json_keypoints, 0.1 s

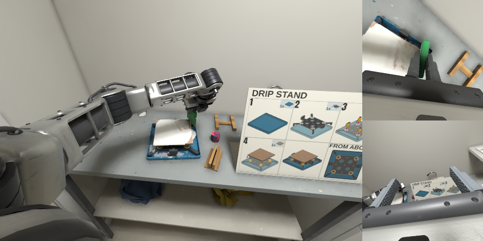R 397 -179 585, 86 48 -19, 49 -87 0, 110. L 600 311 124, 29 44 -85, 83 -56 -1, 13. Base. Head 33 38. Camera 112 47 501, 66 43 -61, 55 -84 0
{"right": {"points": [293.9, -236.3, 608.3, 364.7, -122.0, 584.9, 428.4, -235.4, 585.4]}, "left": {"points": [565.3, 258.0, 226.3, 614.1, 301.5, 124.3, 586.5, 320.1, 124.5]}, "base": [0.0, 0.0, 0.000], "head": [0.577, 0.661]}

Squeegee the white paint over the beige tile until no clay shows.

{"right": {"points": [294.0, -236.3, 608.3, 364.8, -122.0, 584.8, 428.6, -235.2, 585.4]}, "left": {"points": [570.2, 254.4, 226.3, 613.9, 301.5, 124.4, 597.4, 312.7, 124.5]}, "base": [0.1, 0.0, 0.000], "head": [0.575, 0.659]}
